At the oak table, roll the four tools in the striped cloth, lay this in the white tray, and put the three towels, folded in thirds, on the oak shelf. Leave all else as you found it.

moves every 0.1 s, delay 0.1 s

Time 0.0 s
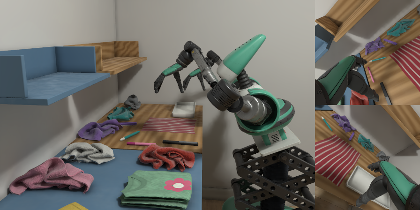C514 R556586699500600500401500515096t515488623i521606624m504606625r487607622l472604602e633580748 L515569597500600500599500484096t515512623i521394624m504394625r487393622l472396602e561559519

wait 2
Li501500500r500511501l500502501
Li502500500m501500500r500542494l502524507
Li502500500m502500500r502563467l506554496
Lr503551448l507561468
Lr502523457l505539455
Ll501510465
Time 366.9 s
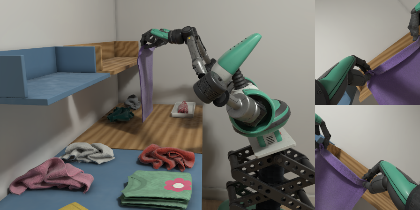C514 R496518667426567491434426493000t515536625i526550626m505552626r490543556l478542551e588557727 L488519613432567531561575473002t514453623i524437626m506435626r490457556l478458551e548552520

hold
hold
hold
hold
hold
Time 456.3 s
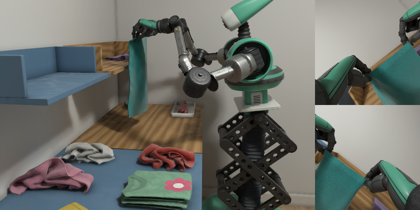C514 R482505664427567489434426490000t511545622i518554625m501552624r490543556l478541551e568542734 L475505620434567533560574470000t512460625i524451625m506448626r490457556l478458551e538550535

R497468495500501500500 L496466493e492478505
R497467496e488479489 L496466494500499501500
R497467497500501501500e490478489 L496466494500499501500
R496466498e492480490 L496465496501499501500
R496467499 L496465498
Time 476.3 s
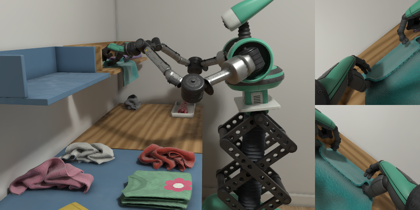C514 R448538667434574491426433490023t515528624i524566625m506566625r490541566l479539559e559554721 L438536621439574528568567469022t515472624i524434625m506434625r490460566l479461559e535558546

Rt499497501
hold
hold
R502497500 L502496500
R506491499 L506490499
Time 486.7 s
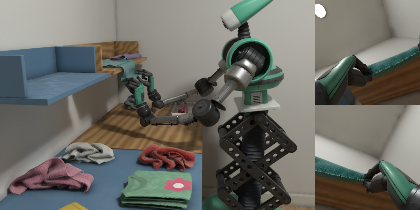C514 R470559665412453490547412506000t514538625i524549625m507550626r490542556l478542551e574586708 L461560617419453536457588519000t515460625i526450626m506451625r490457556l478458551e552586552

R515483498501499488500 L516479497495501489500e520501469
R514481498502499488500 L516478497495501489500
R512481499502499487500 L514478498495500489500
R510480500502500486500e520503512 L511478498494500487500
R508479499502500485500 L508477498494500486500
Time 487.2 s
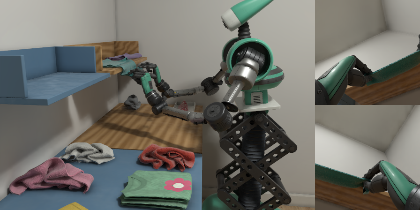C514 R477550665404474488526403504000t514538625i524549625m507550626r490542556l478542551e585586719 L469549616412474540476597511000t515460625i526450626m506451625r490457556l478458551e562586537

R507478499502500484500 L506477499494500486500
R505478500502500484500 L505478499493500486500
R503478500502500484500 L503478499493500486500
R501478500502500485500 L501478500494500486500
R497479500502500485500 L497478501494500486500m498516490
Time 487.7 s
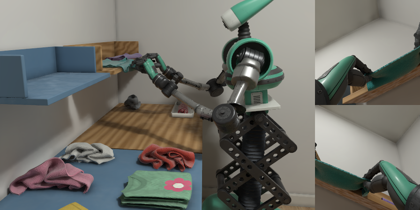C514 R480540664401503487497400500000t514538625i524549625m507550626r490542556l478542551e592589721 L471539615409503541502600499000t515460625i526450626m506451625r490457556l478458551e568586532

R493480500502500484500 L493478501493500486500
R490481500502499483500m497483489 L489479500493500485500
R489481501502499482500 L488480500493500484500
R489481502503500482500 L488481500493499484500
R488481502503500483500 L487481501493499484500
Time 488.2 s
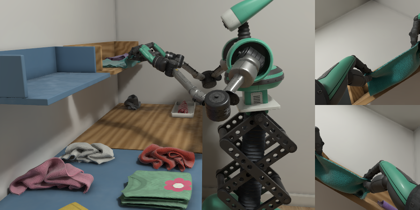C514 R477530664406530487470405497000t513538625i524549625m507550626r490542556l478542551e581574729 L468529616414530540527595487000t515459625i526450626m506451625r490457556l478458551e556568524

R485483502502500483500 L483483501494500484500
R481485503502500483500e477463502 L480485502494500484500
R478488503502500483500 L477488502493499484500
R476489504502500483500 L475489503493499485500e479469514
R475490504502500483500 L474490503494500485500
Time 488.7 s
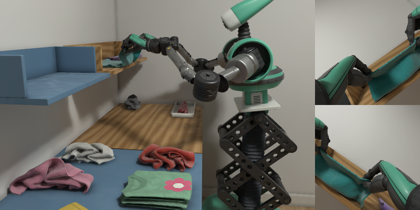C514 R470523666417555490446416493000t513538625i524549625m506550626r490542556l478542551e569555731 L461522617424555535550584477000t515459625i526450626m506450626r490457556l478458551e544550526

R475492503502500483500 L474491503494500485500
R475496503501500484500 L474496503494500485500
R474500504501500485500 L474500503494499486500
R474504504501500486500 L474505504494499486500
R474506504502500486500 L474507504494499487500
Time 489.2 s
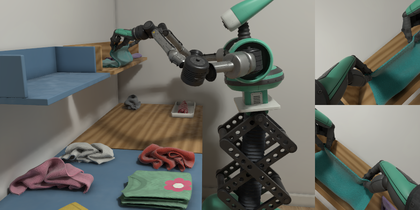C514 R456520667439579492422438490000t513538625i524549625m506550626r490542556l478542551e558542724 L448519619444578526571562467000t515459625i526450626m506450626r490457556l478458551e535538536

R476510504502500487500 L475510503494499488500
R477513503501501489500 L477513502495499490500
R480516503501501490500 L480515502496499491500
R483515503501501492500 L483516502497499492500
R488512503501501494500 L488512501498500495500
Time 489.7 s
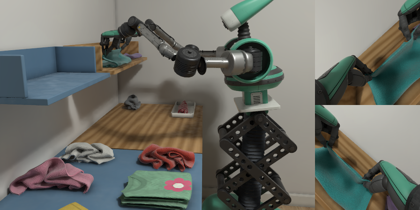C514 R445526669457590494411457488000t513538625i524549625m506550626r490542556l478542551e551534713 L436525621461590518582543462000t515459625i526450626m506450626r490457556l478458551e529531550

R492508502 L493508500498500497500
R496504501500500498500 L497503500
R499502501
hold
L500500499
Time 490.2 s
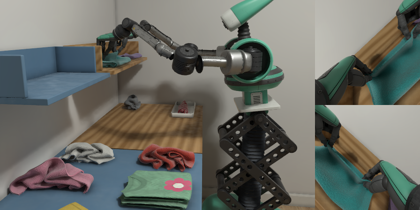C514 R441529670463593495408463488000t513538625i524549625m506550626r490542556l478542551e549533709 L433528622466593516584537461000t515459625i526450626m506450626r490457556l478458551e528530555

hold
hold
R500501501
R499501501501500499500 L499500500500500499500
R496502501501500497500 L497502500499500497500
R494504501501500495500 L495504500498500495500
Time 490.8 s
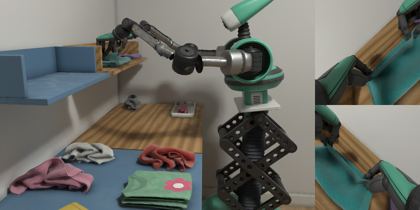C514 R441530670464593495408463488000t513538625i524549625m506550626r490542556l478542551e549533709 L433529622466593516584537461000t515459625i526450626m506450626r490457556l478458551e528530555

R493506501501500494500 L493505500497499494500
R493506501501500493500 L492506501497499494500
R493506501501500494500 L493506501497500494500
R494505500501500495500 L495505500497500495500
R496504500501500496500 L497503500498500497500
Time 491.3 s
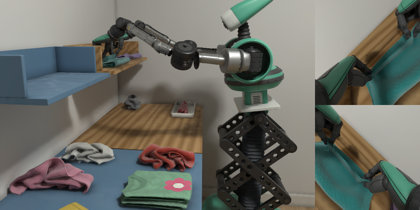C514 R437533670474597496404474488000t513538625i524549625m506550626r490542556l478542551e546528701 L429532622477597511588525460000t515459625i526450626m506450626r490457556l478458551e527526564

R499502501500500497500 L498502500499500498500
R500501501
hold
R500500500501500500500
hold
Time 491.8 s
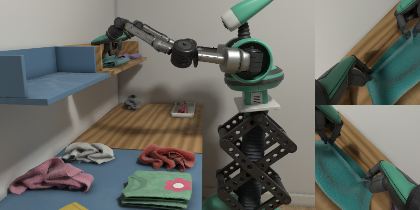C514 R437534670478597496403477488000t513538625i524549625m506550626r490542556l478542551e545526698 L429533622479597510588523459000t515459625i526450626m506450626r490457556l478458551e527525567

hold
R500499501t505527488i496489495m499490493r500500501l500499501 Lt503473487i494513494m499510492r500501502l501501501
R499499501500500501500t503507496i500507501m500504498r501497503l501499504 L499500500t501495496i498498499m500496497r500501504l501502505
R498499501500500502500t502491499i501515500m500516499r500498506l500499505 L497499500500500502500t500512499i499488499m499485499r500502508
R497499501499500503500t500487500i500517500m498517500r500499505l500499504 L496498501501500503500t499517500i499484500m499484500r500501505l500502506
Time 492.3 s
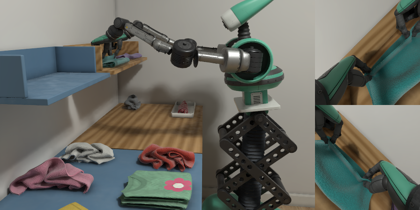C514 R436534671477597497404477488000t515539624i524554626m508553625r490541558l478541554e545526697 L428533622479597510588523459000t516458623i525445626m507447624r490458559l479460554e527524567

R495498500499500503500t500485501i500514499m498514501r500500503 L495499501502500503500t498519501i498486498m499484501l500501504
R495498500500500504500t500493501i500506500m499505501r500500502l500500502 L495498501502500503500t499509501m499492501r500500502
R495497500500500504500t500499500r500500502 L495498501502500504500t500502500i499499499m500499500l500500502
R495497501499500504500t500501500i500499500m500499500r500500502l501500502 L495497501502500504500t500498500i500502501m500502500r500500502
R495496501499500504500i500499500r500500502 L496496500502500504500t500498500r500500502
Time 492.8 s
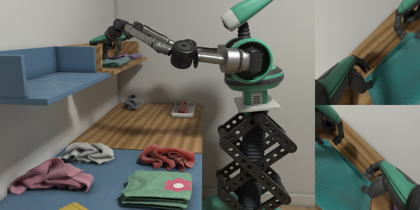C514 R434533671471596496405471488028t515526624i524568626m506568625r490540564l478540558e545527698 L425532623473596512587530460029t515475624i523430625m506431625r490459564l478461559e526525567

R496496501500500504500r500500502 L496495501501500504500
R496496501500500504500l500499501 L496496500501500504500m500501500r500501501
R497495501499500504500 L497495500501500503500
R499494501499500504500 L498495500502500503500
R500493500499500504500e502500507 L500494501502500503500
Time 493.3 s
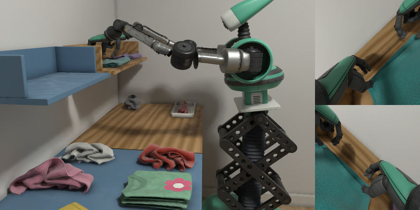C514 R431531671464593495408464488027t515526624i524568626m506568625r490540566l478539559e545528699 L423530623467593515585536461026t515474624i523432626m506433625r491460566l478461560e526526567

R500494500500500503500l501500500 L501494500502500503500
R501493500500500503500 L501493499501500503500
R501493499499500503500 L501493500501500503500
R501493500499500504500 L500493500501500503500
R501494500500500503500 L500494500501500503500
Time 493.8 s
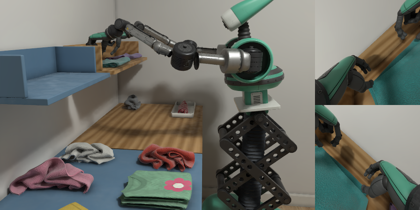C514 R431528671459591494410458488027t515526624i524568626m506568625r490540566l479539560e546528701 L423526623462591517583542462026t515474624i523432626m506433625r490460566l478461560e527527564

R501495500500500503500 L501494499501500503500
R500496500 L501495500501500502500
R500497500 L501497500501500501500
hold
hold
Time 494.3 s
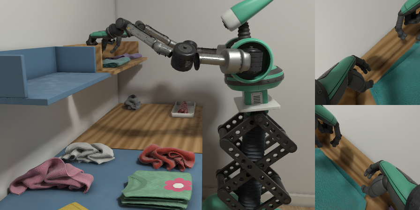C514 R431526671455589494411455488027t515526624i524568626m506568625r490540566l479539560e547528703 L423524623459589519581545463026t515474624i523432626m506433625r490460566l478461560e527528563

hold
R503500500500500501500t500498500i500502500m500502500 L502499500500500501500t500505500i500496500m500495500e501499495
R506499500500500502500 L505499499e502500490
R511499501500501502500i500501500m500501500 L511498497501500502500t500504500
R517497500499501503500 L517499497502500503500
R525497500499501505500 L525498495502500505500
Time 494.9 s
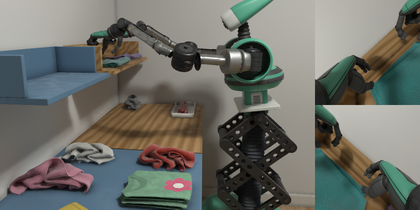C514 R433525671454588494412453489030t515524624i524569626m506569625r490540566l479539560e548531706 L425524623457588519580547463035t515478624i523429626m506428625r490460566l478461560e527528558

R532496501499501507500 L532498493503501506500
R539496502499502507500 L538497492503501506500
R543497502499502507500e522515533 L542498491503500507500
R545499504499503507500e524512532 L544500491503500506500
R546501506499504506500 L545501491503501505500
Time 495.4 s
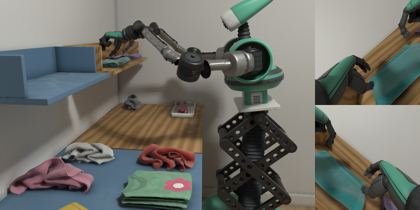C514 R450523672443582494418443492030t515524624i524569626m506569625r490540566l479539560e556540722 L441523619448582523574557466035t515478624i523428626m506428625r490460566l478461560e533536540

R545503508498504505500 L544503492503501504500
R544504510498505504500 L542505492502500503500
R542507513498506502500 L539506493501500502500e520503474
R539510514497507501500 L536508494501501502500
R534515516496508501500 L531512495501502501500
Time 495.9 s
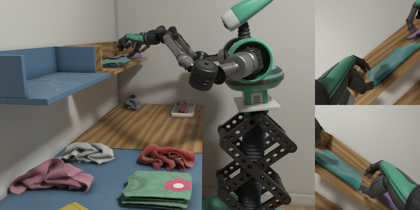C514 R471525675435576496424435500030t515524624i524569626m506569625r490540566l479539560e570546736 L462525615442577527570564468035t515478624i523428626m506428625r490460566l478461560e543541524

R528519518495510500500 L526516497501502499500
R520524521494512499500 L519520499501503498500
R514528522493513498500 L513524502501503497500
R510532524492514497500e519506508 L509527503501504497500
R508533525491514497500e518505507 L507528504501504497500
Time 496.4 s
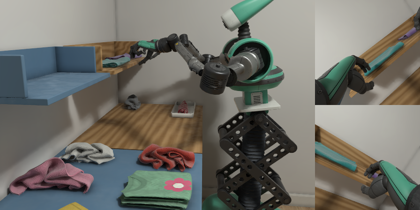C514 R486534685434575501426435518030t515524624i524569626m506569625r490540566l479539560e583551743 L476533614442576531568565467035t515478624i523428626m506428625r491460566l478461560e552544516

R507534524491515497500e515507505 L506528504501504496500
R507535524491515497500 L505529505501505496500
R506534524491515497500 L505528504501505496500
R505534524491515497500 L505529504500504496500
R505534524491515497500 L505528505500504497500
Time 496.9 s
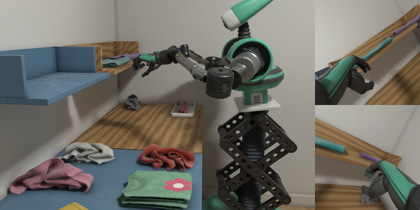C514 R491554699439579505433445550030t515524624i524569626m506569625r490540566l479539560e592555746 L479549616451579537570561462035t515478624i523428626m506428625r491460566l478461560e556547514

R504534524491515498500 L505527506501504497500
R503532524491515499500 L504526506501504496500
R501531523490514499500e505505500 L503524507501504496500
R498529522490514500500e502506499 L502522508501504496500e499504503
R495528521490514501500e500509496 L501520509501504497500e497503503
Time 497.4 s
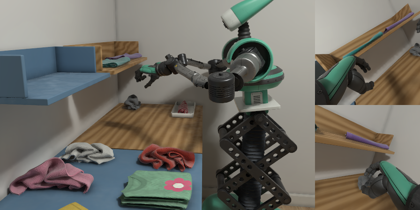C514 R493571711443582506448458574030t515524624i524569626m506569625r490540566l479539560e596559746 L482563620459581541571557458035t515478624i523428626m506428625r491460566l478461560e557551514

R494527520490515502500e498511494 L501519509500504497500
R494527520490515502500 L501519510500503497500
R493526521490514502500 L501517510500503497500
R493525521490514502500 L500518510500503496500
R493525520490514502500 L500518511501504496500
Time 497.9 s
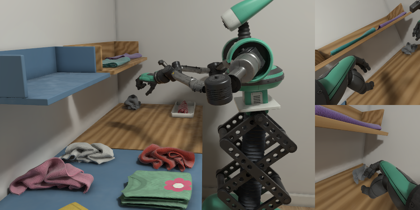C514 R489586722442581506471473592030t515524624i524569626m506569625r490540566l479539560e596564743 L483574625466583544571553454035t515478624i523428626m506428625r490460566l478461560e555554516

R493526519490514502500 L500518510501504497500
R493526519490514503500 L501517510500503497500
R493524519491514503500 L501516510500503497500
R494522517492512502500 L500515509500503497500
R494519515493510502500e494505494 L500513508501503498500
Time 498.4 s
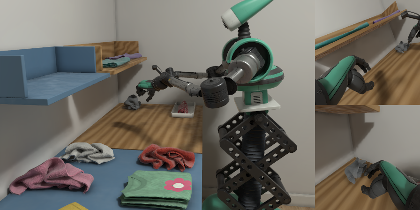C514 R486600733440580506496489599030t515524624i524569626m506569625r490540566l479539560e593571739 L483583630474585546571549450035t515478624i523428626m506428625r491460566l478461560e553557520

R496515512494508501500 L500509506501502498500
R497510509496507501500 L501508504
R498507505497504501500 L500504502500501499500
R499504503498502501500 L500502502
L500500501
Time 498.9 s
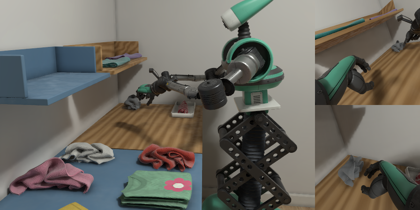C514 R483607739439579507510500599030t515524624i524569626m506569625r490540566l479539560e591573736 L483588633479585548571547447035t515478624i523428626m506428625r490460566l478461560e551559522

R500500500500501500500
R500499500
hold
hold
hold
R500500500502499500500
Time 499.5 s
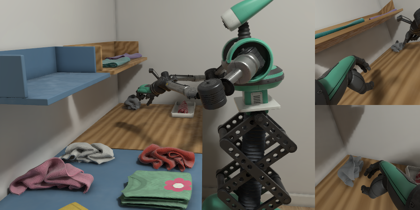C514 R483607739439579507512500599030t515524624i524569626m506569625r490540566l479539560e591573736 L483589634479585548571547447035t515478624i523428626m506428625r491460566l478461560e551559523

R500500500504497499500
R499501500507495499500
R498502499510493499500
R498502499513491498500
R498502499515491498500
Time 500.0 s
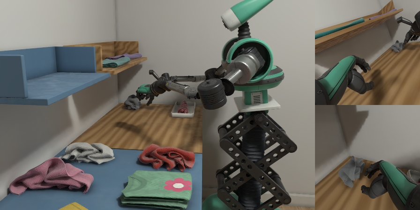C514 R483608739439579510506493600030t515524624i524569626m506569625r490540566l479539560e591573736 L483589634479585548571547447035t515478624i523428626m506428625r491460566l478461560e551559523

R497502500515491498500
R497503500515491498500
R497503500515490498500
R498503500515490498500
R498502500515490499500e502495505
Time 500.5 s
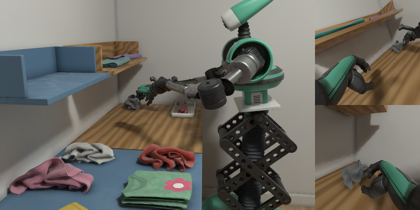C514 R481609739440577521487464592030t515524624i524569626m506569625r490540566l479539560e592573737 L483589634479585548571547447035t515478624i523428626m506428625r491460566l478461560e551559523

R498502499514490499500
R498502499514491498500
R498503500515491498500
R497503500515490498500
R498503500515490498500
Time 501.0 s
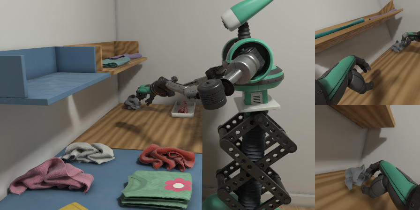C514 R480611739438572531470442576030t515524624i524569626m506569625r490540566l479539560e593571739 L483589634479585548571547447035t515478624i523428626m506428625r490460566l478461560e551559523

R498502500515490499500
R498503500514491498500
R498503500514491498500
R497502500514490498500
R498503500514491499500
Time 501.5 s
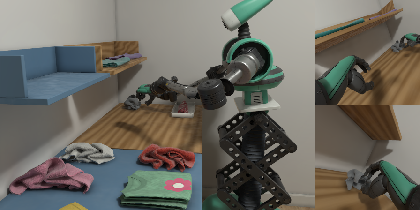C514 R479612740434565538457426552030t515524624i524569626m506569625r490540566l479539560e595570740 L483589634479585548571547447035t515478624i523428626m506428625r491460566l478461560e551559523

R498502500513492499500
R499502500509494499500
R499500500505496499500
hold
hold
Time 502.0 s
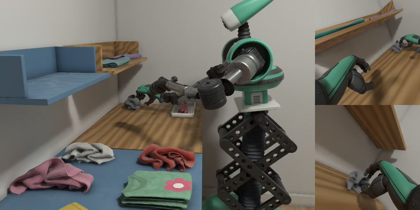C514 R478613740431559541450419531030t515524624i524569626m506569625r490540566l479539560e596570740 L483589634479585548571547447035t515478624i523428626m506428625r490460566l478461560e551559523

R497499503
R494499507500499501500
R491498511
R489498512501499501500
R488497513501499501500e492496499
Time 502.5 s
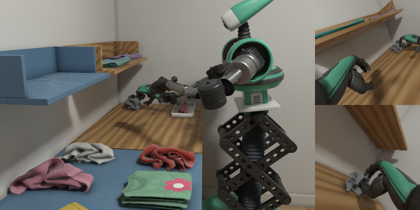C514 R475613742430558541449419529030t515524624i524569626m506569625r490540566l479539560e595569740 L483589634479585548571547447035t515478624i523428626m506428625r491460566l478461560e551559523

R488498512500498501500
R488498512
R487499510500499500500
R486498509
R485498507
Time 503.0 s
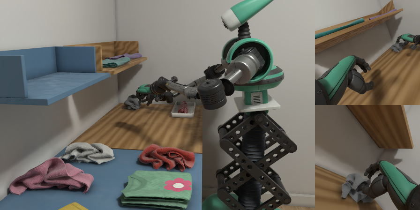C514 R468612748428558539450418528030t515524624i524569626m506569625r490540566l479539560e591569739 L483589634479585548571547447035t515478624i523428626m506428625r491460566l478461560e551559523

R487499506
R490499505
R494499502
hold
hold
